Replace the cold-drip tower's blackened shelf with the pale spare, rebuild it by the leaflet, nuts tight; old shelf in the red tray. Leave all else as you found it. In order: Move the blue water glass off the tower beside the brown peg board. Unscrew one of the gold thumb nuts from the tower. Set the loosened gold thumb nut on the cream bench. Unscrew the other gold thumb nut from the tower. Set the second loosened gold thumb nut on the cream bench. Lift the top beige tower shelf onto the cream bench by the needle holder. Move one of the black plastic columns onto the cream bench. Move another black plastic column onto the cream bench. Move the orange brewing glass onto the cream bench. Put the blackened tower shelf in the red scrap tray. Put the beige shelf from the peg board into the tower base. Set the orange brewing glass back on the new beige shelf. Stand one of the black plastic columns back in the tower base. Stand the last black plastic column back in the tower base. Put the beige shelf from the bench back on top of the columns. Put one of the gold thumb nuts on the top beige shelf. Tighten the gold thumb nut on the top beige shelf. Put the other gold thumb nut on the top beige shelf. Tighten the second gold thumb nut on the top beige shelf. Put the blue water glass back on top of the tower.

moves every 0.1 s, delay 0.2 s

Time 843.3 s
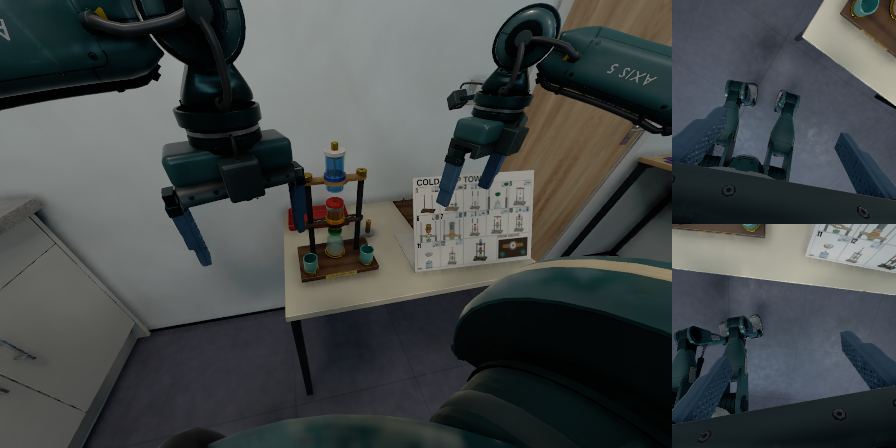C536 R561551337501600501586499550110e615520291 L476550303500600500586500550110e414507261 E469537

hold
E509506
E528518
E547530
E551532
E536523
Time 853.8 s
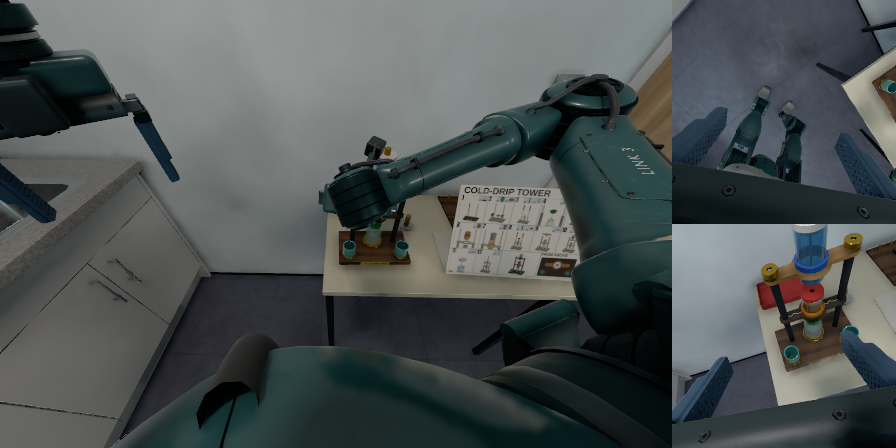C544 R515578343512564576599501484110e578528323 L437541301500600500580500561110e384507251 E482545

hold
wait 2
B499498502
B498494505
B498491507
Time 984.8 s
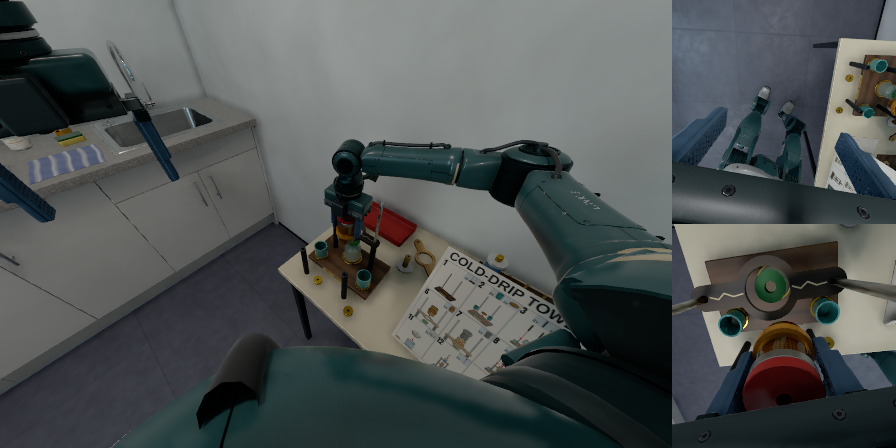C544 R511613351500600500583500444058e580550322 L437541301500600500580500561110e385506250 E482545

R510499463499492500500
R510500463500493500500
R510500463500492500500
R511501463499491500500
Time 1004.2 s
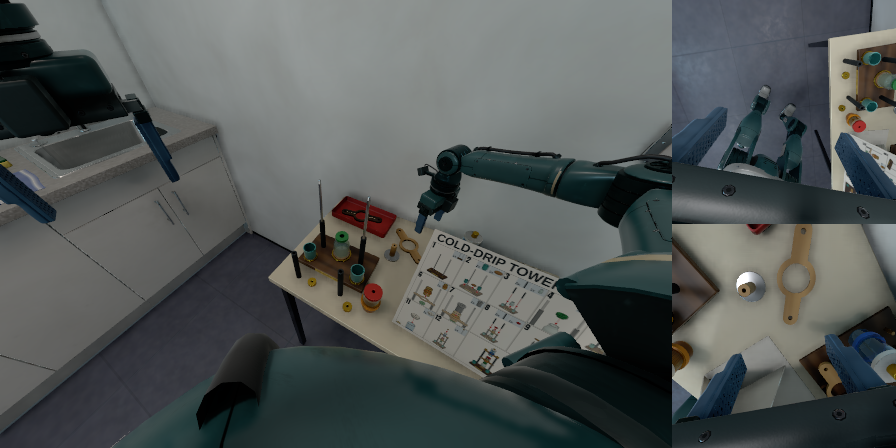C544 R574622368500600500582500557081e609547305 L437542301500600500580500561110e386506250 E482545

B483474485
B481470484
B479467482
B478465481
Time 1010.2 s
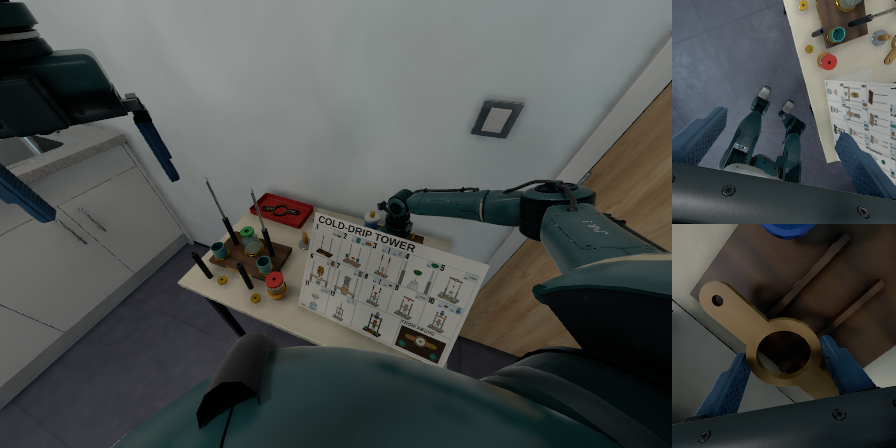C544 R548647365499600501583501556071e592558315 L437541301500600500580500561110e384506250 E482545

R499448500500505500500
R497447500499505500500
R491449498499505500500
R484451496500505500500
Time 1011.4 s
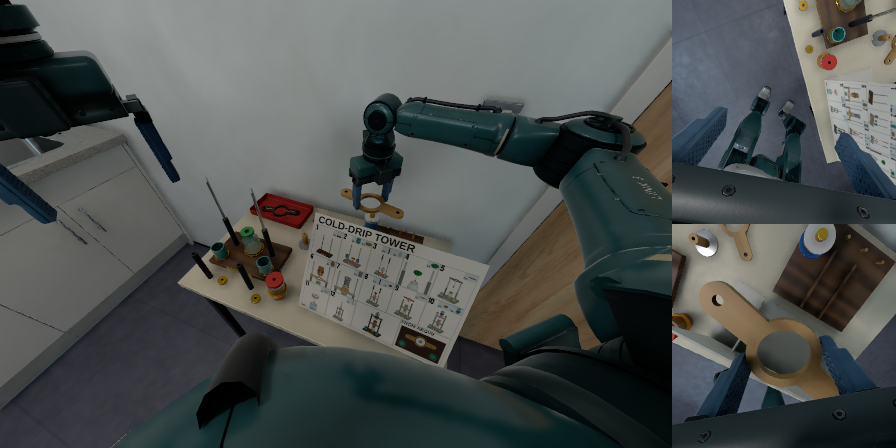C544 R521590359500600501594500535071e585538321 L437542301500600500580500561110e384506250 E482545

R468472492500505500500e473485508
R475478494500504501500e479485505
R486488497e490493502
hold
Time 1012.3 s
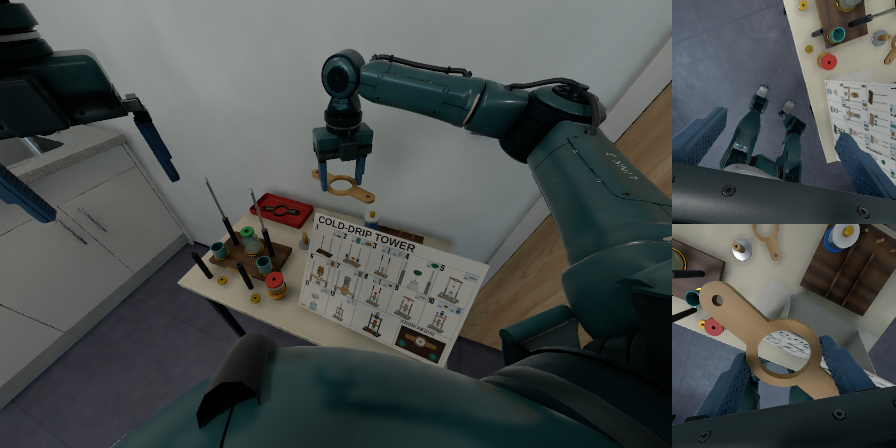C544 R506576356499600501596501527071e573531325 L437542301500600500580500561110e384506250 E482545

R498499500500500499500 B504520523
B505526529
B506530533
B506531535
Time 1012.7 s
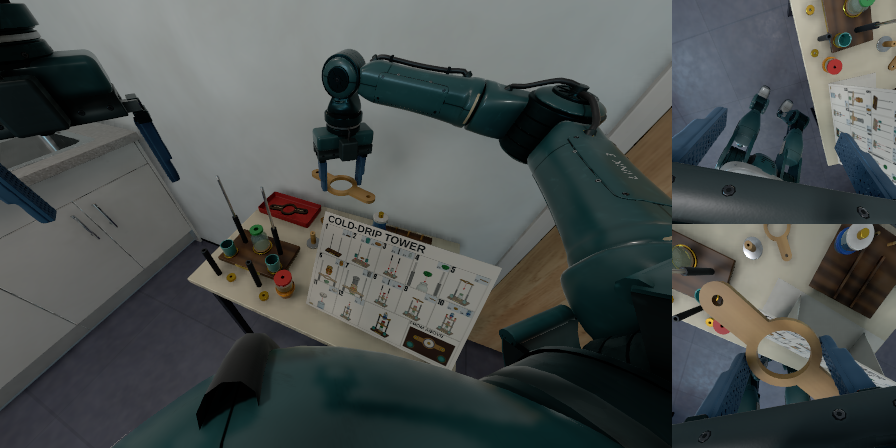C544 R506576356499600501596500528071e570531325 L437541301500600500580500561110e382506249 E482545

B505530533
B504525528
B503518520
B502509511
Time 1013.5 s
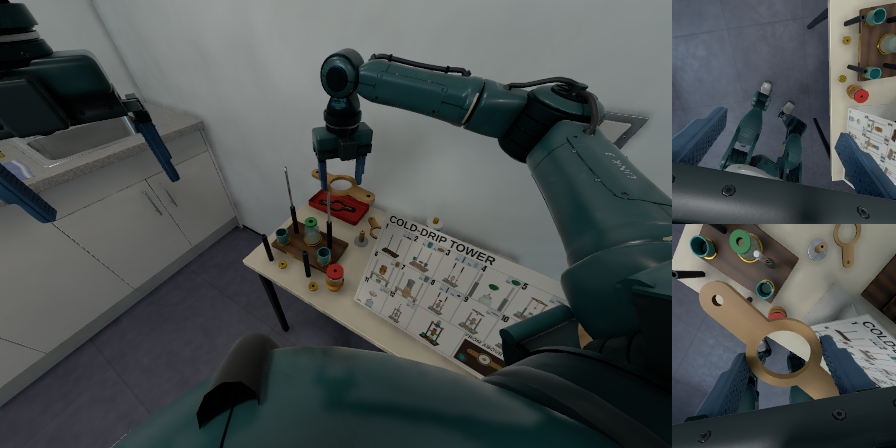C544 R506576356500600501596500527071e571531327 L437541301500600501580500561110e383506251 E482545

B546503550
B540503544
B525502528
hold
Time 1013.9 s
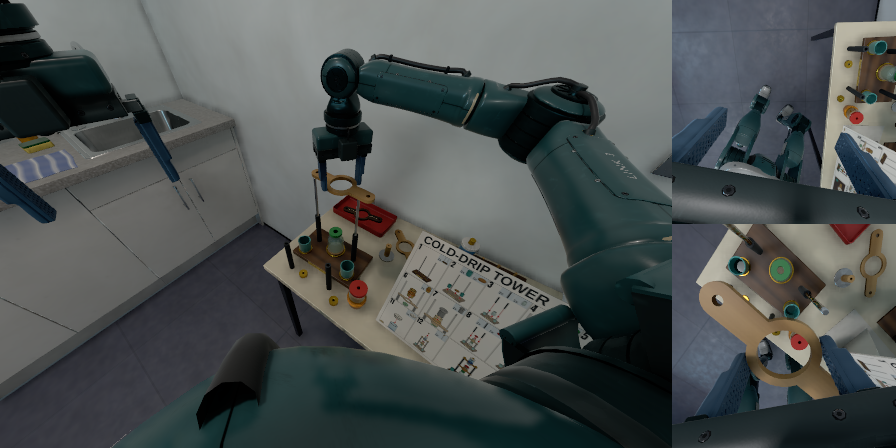C545 R506577356500600500596500527071e571531327 L437542301500600500580500561110e384506250 E482545

hold
hold
hold
hold
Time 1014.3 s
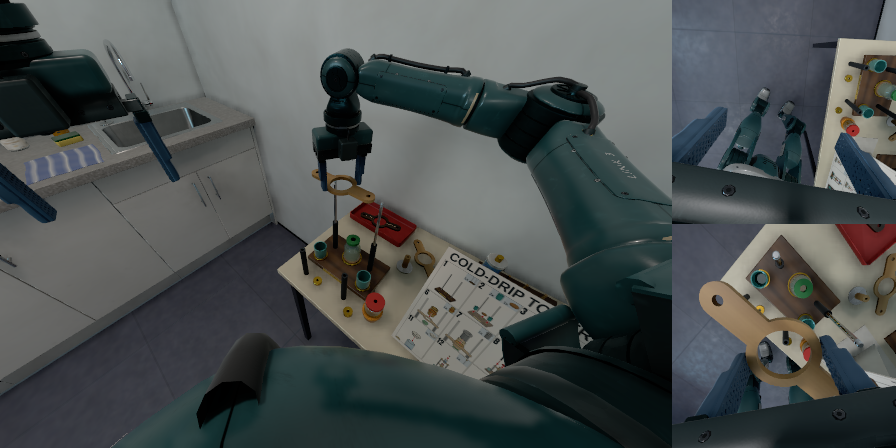C544 R506576356500600501596500527071e573531325 L437541301500600500580500561110e384506251 E482545

hold
hold
R508505508
R515510517500500501500
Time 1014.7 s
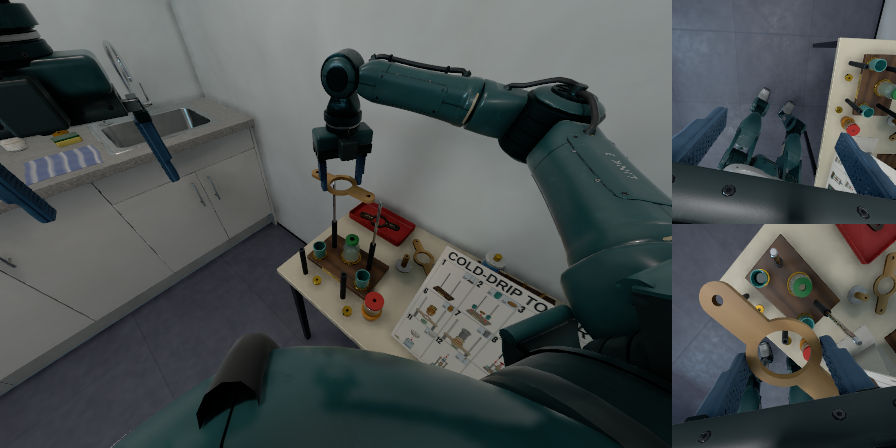C544 R506576356500600501596500527071e573531325 L437542301500600500580500561110e384506250 E482545

R519513520499500501500
R518513519
R514514516500500501500
R511514513
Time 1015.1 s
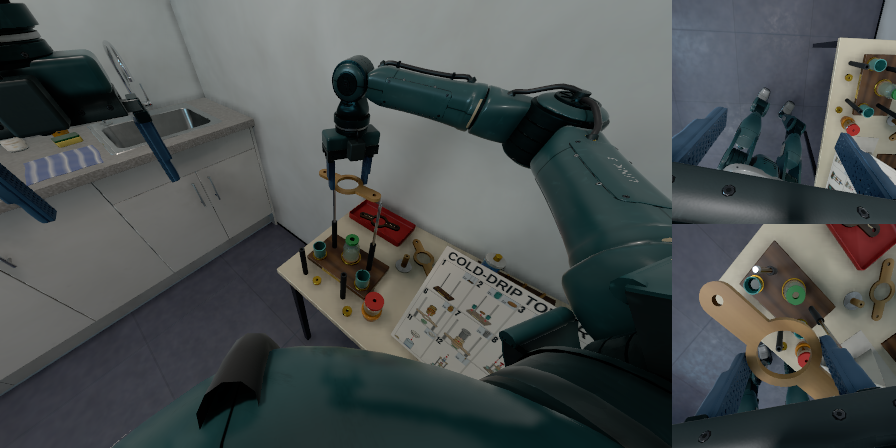C544 R512580362499600500596501527071e576534324 L437542301500600500580500561110e384506250 E482545

R507510507
R502505502
R500502500
hold
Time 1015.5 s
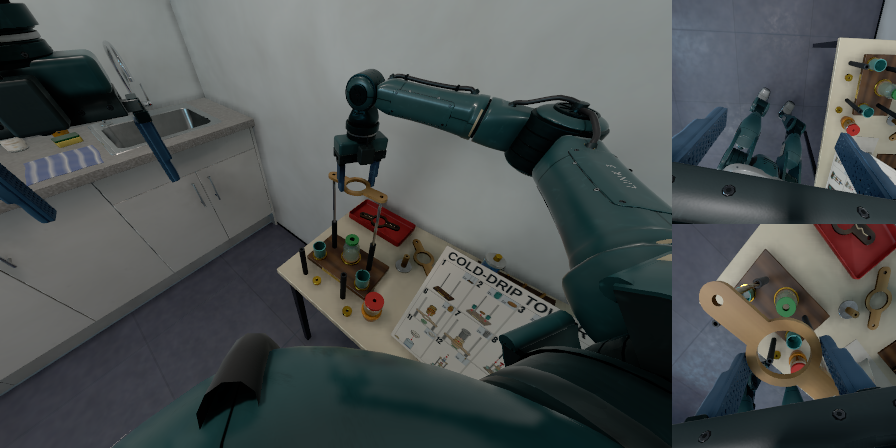C544 R516585367498600500596502527071e577536324 L437542301500600500580500561110e384506250 E482545

hold
hold
R500502499
R500505499
R500507500
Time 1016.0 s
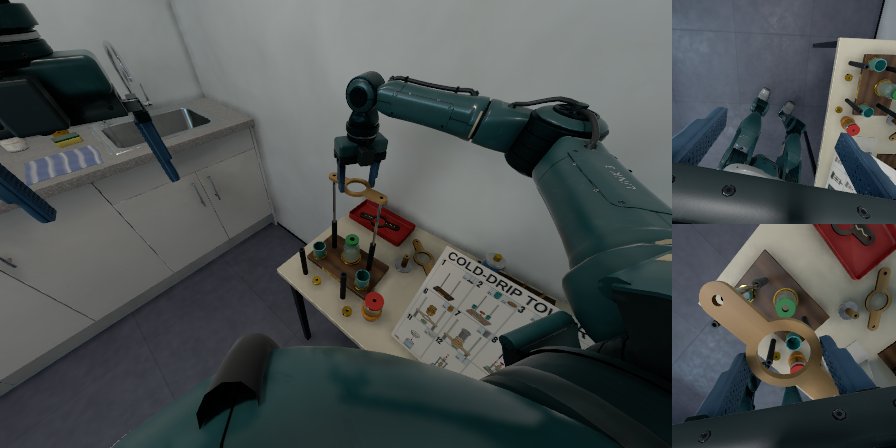C544 R516586367498600500596502527071e578536324 L437542301500600500580500561110e384506250 E482545

R500507500
hold
hold
R500500500
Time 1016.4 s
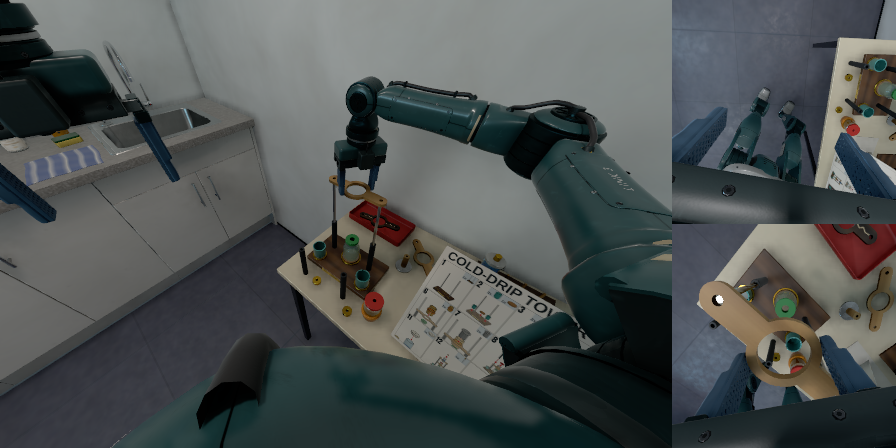C544 R516589367498600500596502527071e578538324 L437542301500600500580500561110e384506250 E482545

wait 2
R500503500
R500506500
R500507500
R500507500
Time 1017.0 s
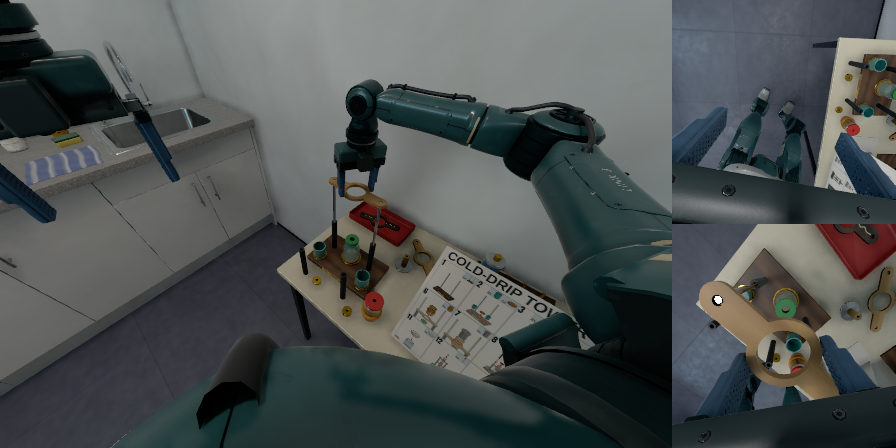C544 R516590367498600500596502527071e578538324 L437542301500600500580500561110e384506250 E482545

hold
hold
hold
R500517500
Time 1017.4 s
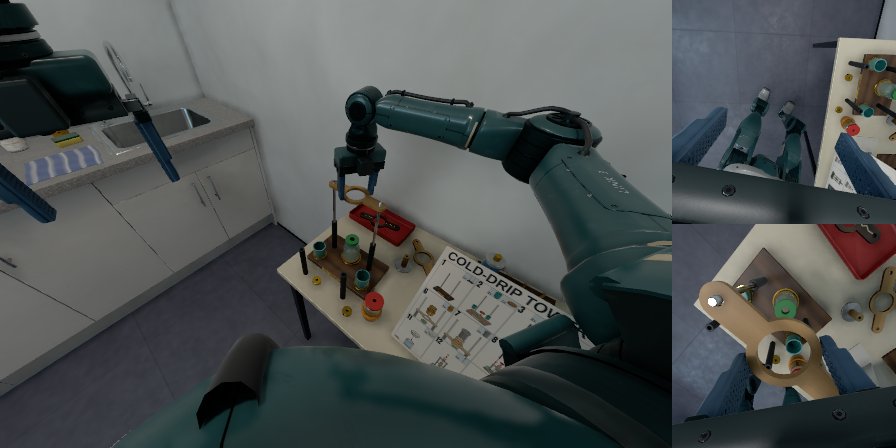C544 R516592367498600500596502527071e578539324 L437542301500600500580500561110e384506250 E482545

R500534500e501511499
R500544500
R500543500
R500545499
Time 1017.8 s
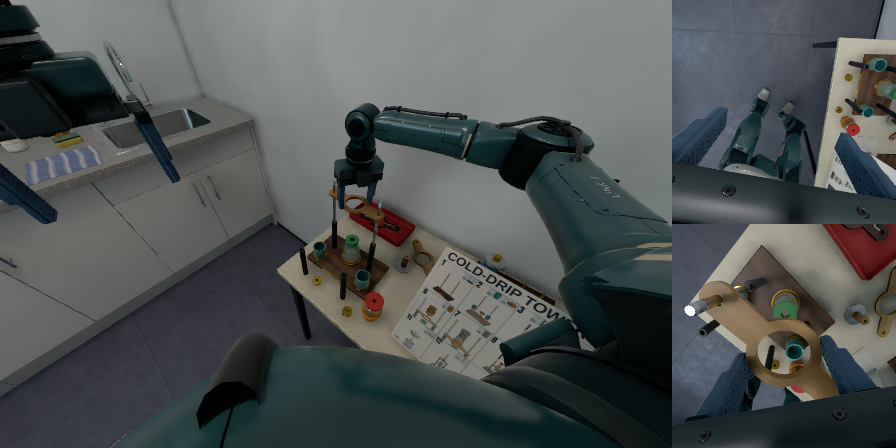C544 R516604367498600500596502527071e577544324 L437542301500600500580500561110e384507250 E482545

R500542500
R500535500
R500528500
R500519500e496506501
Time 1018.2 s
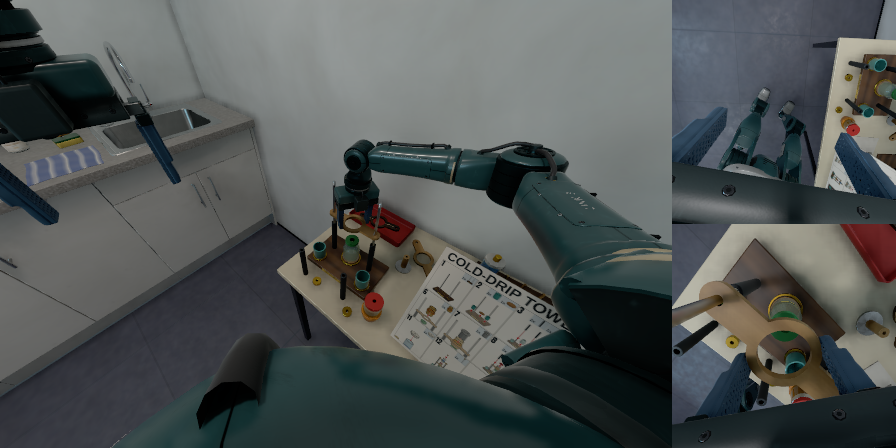C544 R517622367498600500596501527071e576552323 L437542301500600500580500561110e384507250 E482545

R500513500
R500505500
hold
hold
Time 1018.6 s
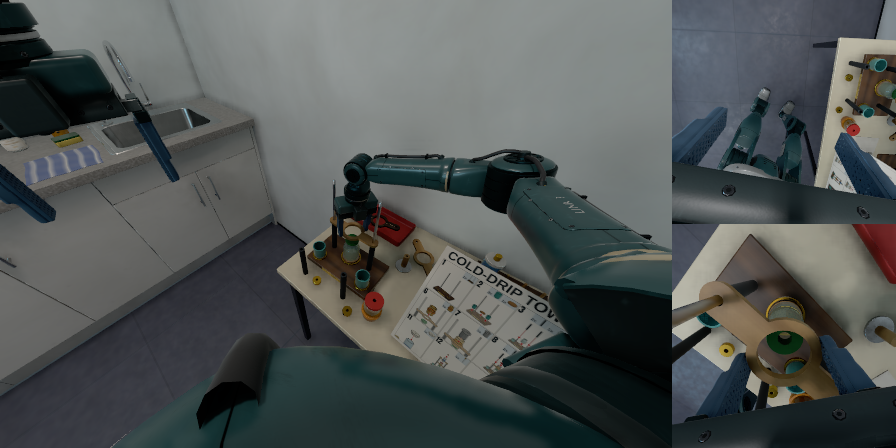C544 R516627367498600500596501527071e574554323 L437541301500600500580500561110e384506250 E482545

hold
R500501500499500500510
R500500500
hold
hold
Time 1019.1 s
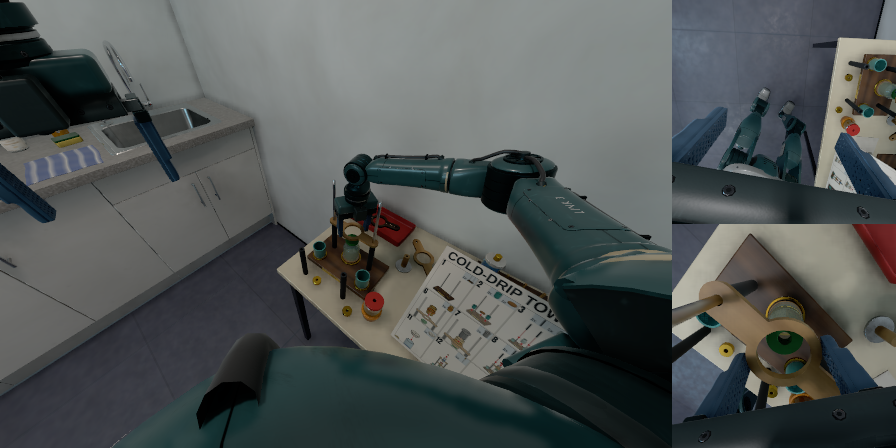C544 R517627367499600500596502528080e574554323 L437541301500600500580500561110e384506250 E482545

hold
R500495500
R499489498
R489485487501502500500
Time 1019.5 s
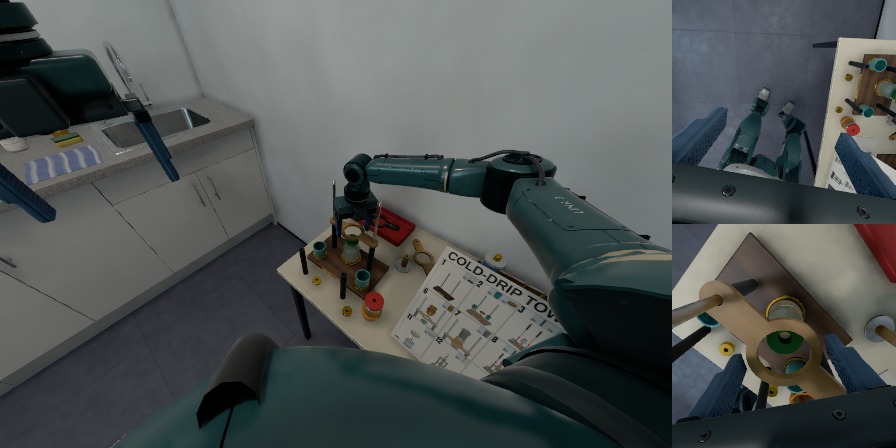C544 R516627367498600500596502527081e574553323 L437541301500600500580500561110e384506250 E482545

R481485474501503499500
R485490461500504499500
R495496452500506499500e512496497
R505500448500506499500e520496494
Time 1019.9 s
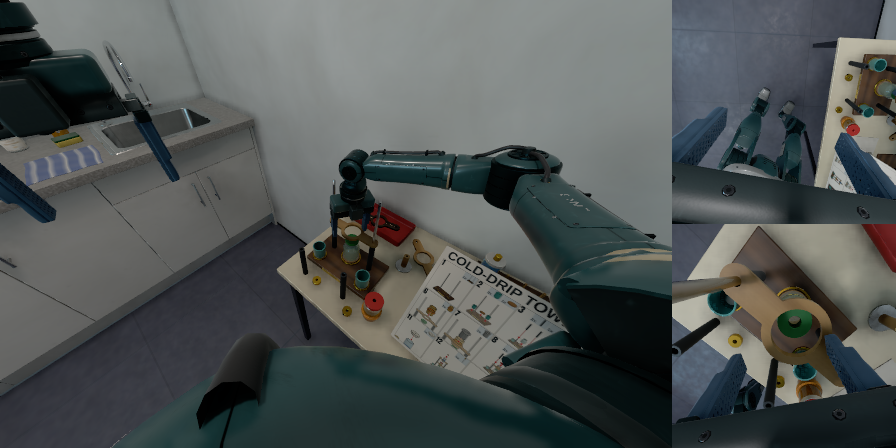C544 R511621360499600501597501525081e576551323 L437541301500600500580500561110e384506250 E482545

R511500448499506500500
R514500449499506500500
R515501448499506500500
R517507450499507500500
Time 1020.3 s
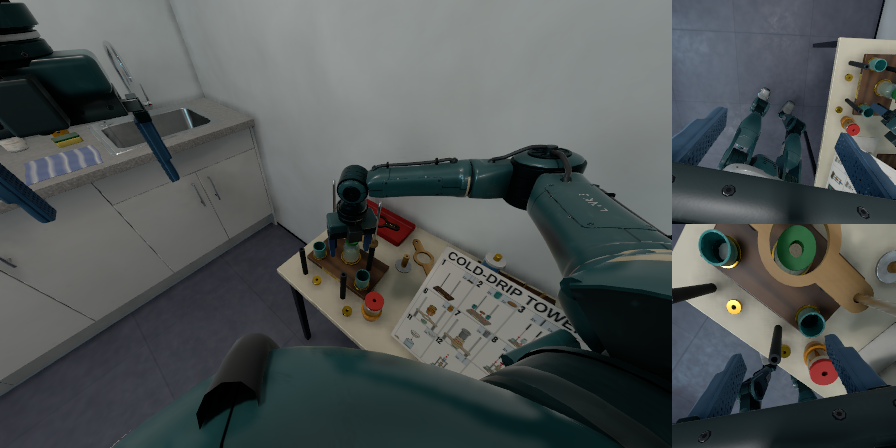C544 R513621337500600501599500516081e585551320 L437541301500600500580500561110e384506250 E482545

R520514456499508500500
R523527473499507500500e519509487
R524537491499506500500e516509488
R520536504499505500500
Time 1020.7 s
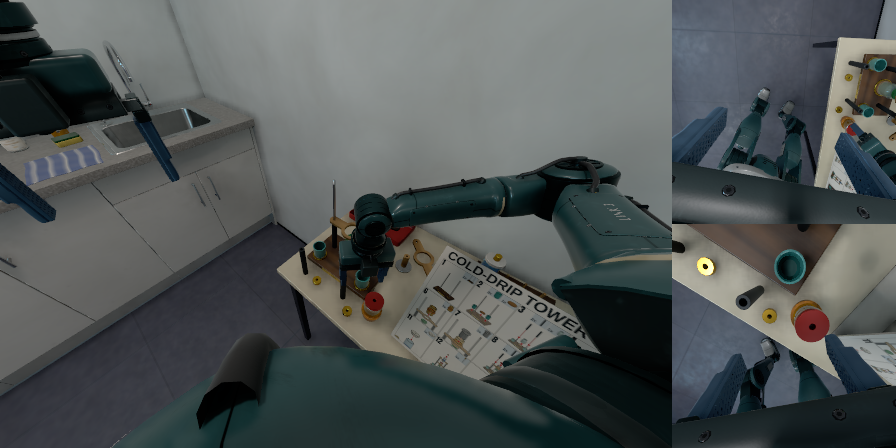C544 R521625318500600500600500505081e594554315 L437541301500600500580500561110e384506251 E482545

R514529510500504500500
R507516508
R503506503
hold
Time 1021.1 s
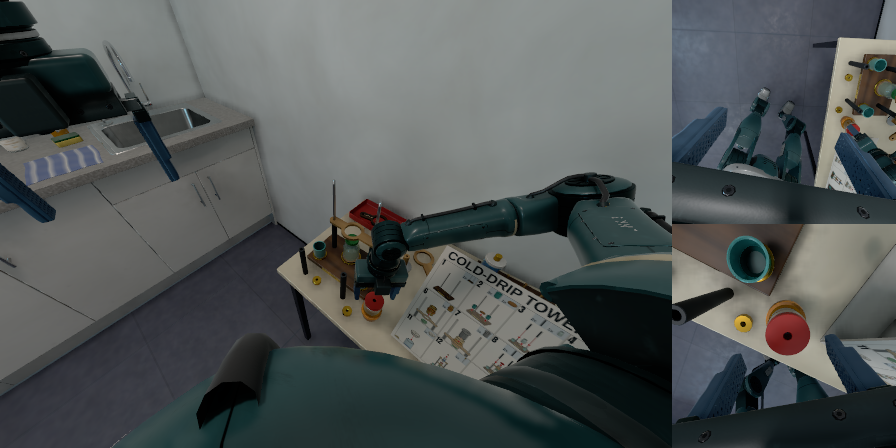C544 R528639319500600500600500498081e597557312 L437541301500600500580500561110e384506250 E482545

hold
R500516500500500500495
R499532500
R499535499
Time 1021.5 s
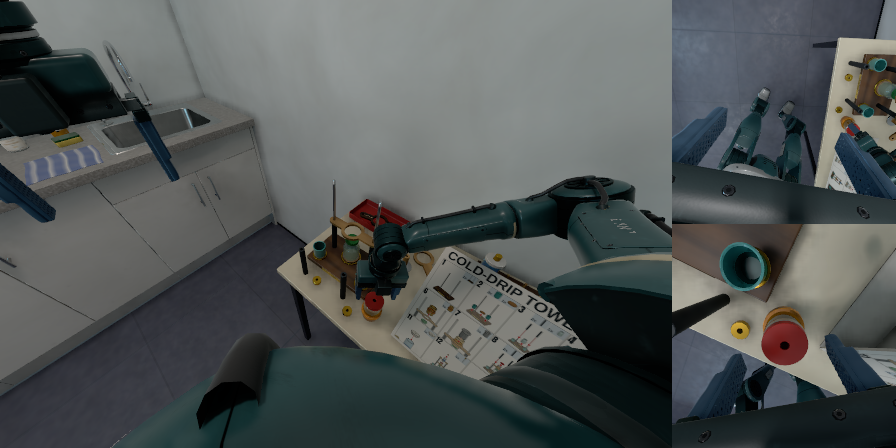C544 R529640320500600500600500498080e597558312 L437541301500600500580500561110e384506250 E482545

R499530499
R500526499
R500524500e492509501
R500515500
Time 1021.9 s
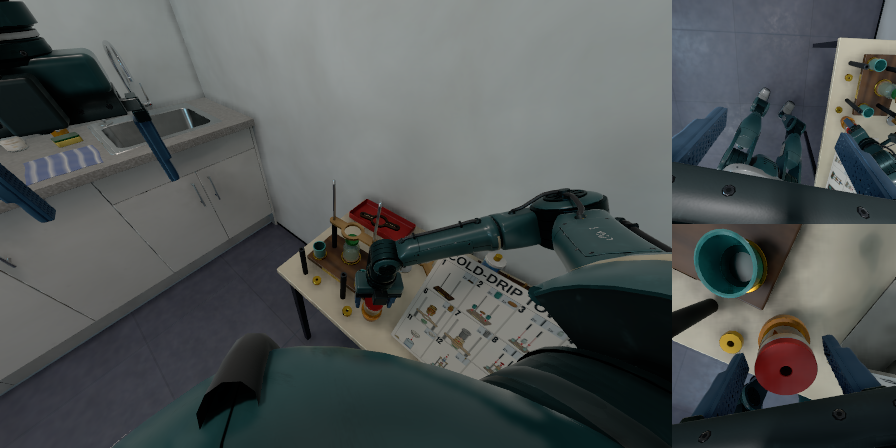C544 R529654319500600500600500498076e593565312 L437541301500600500580500561110e384506250 E482545

hold
hold
hold
R500500500500500500495
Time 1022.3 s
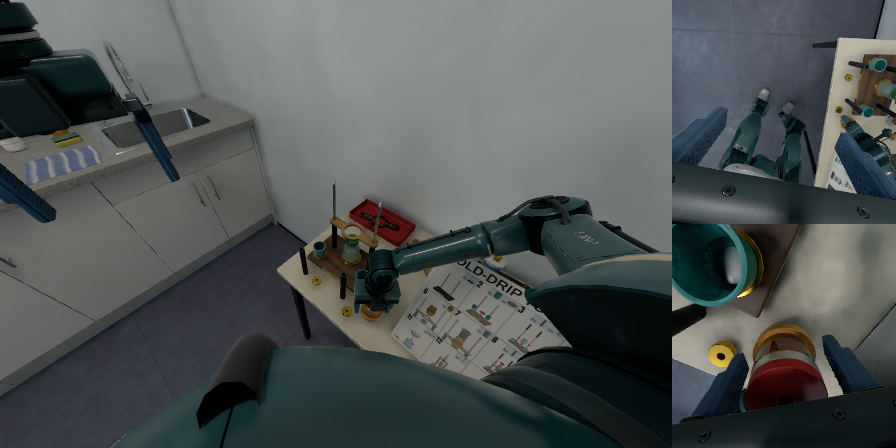C544 R529659319500600500600500498076e592566312 L437541301500600500580500561110e384506251 E482545

hold
hold
R500500500500500500495
hold
R500500500500500500495
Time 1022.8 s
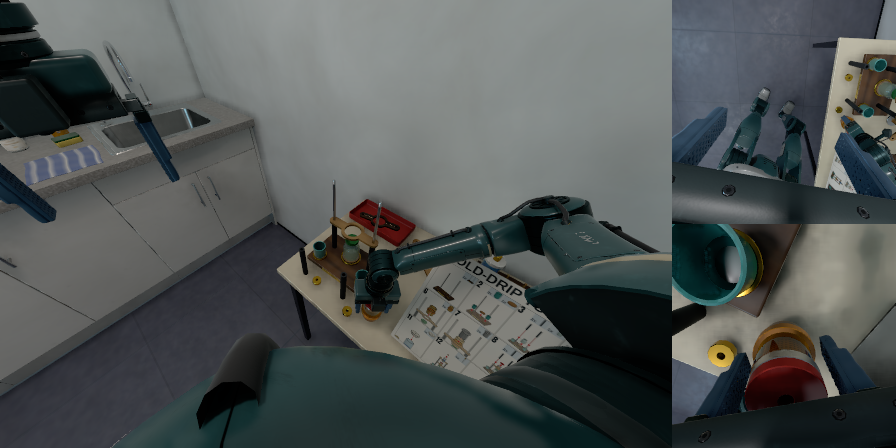C544 R529659319500600500600500498067e592566312 L437541301500600500580500561110e384506250 E482545

hold
R500500500500500500495
hold
hold
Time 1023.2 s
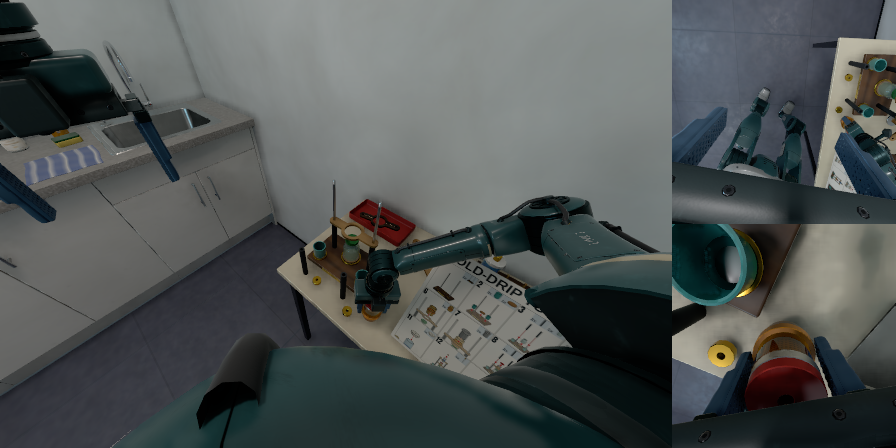C544 R529659319500600500600500498059e592566312 L437541301500600500580500561110e384506250 E482545

R500500500500500500495
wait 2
R500489500
R500477501
R500469501
R500466500
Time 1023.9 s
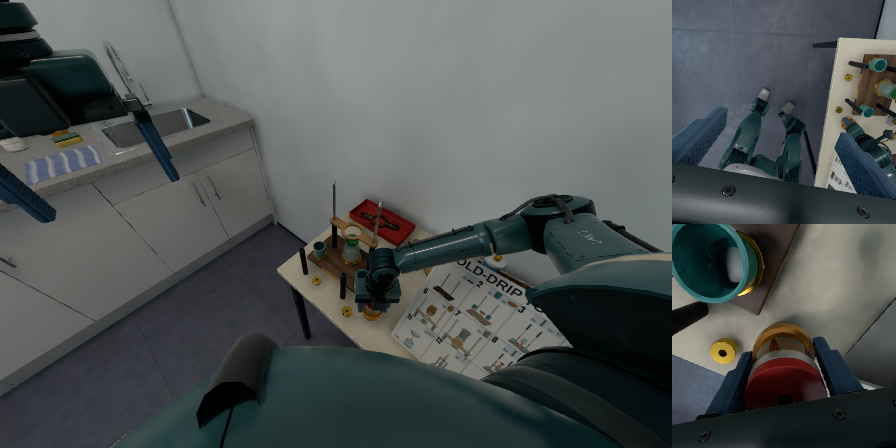C544 R529655319500600500600500498058e593564312 L437541301500600500580500561110e384506250 E482545

R500465500500504500500
R500466501500507500500
R500466501499508499500e506484501
R501465500499508499500e506482501
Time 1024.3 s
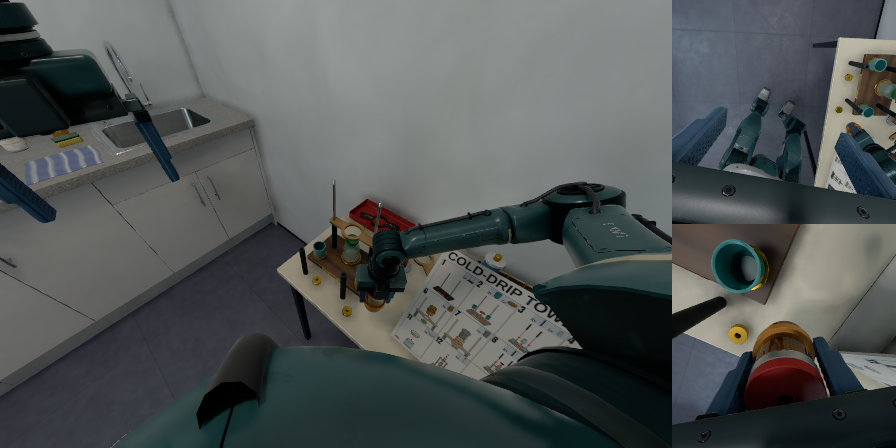C544 R529640320500600500600500493058e598558311 L437541301500600500580500561110e384506250 E482545

R500464501500508500500
R499465503500508500500
R495466507500509500500
R492469512500510500500
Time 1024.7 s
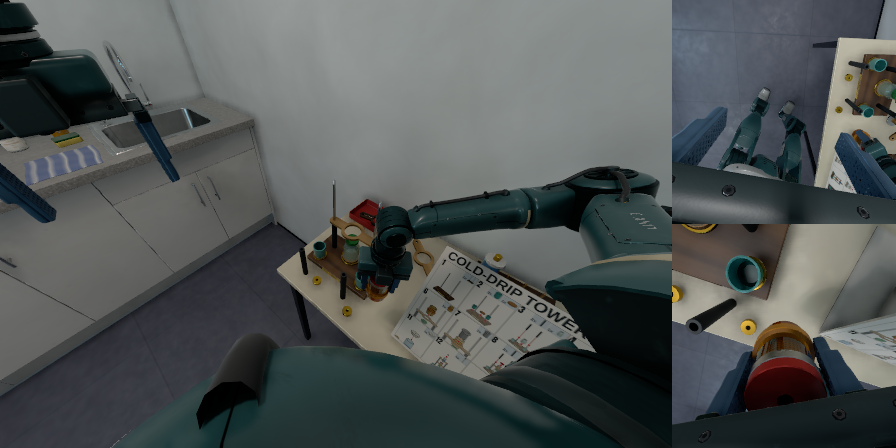C544 R528625320500600500598500481058e600552311 L437541301500600500580500561110e384506250 E482545

R488474519500510500500
R485480525500511500500
R483488528500510500500
R481494530500509500500
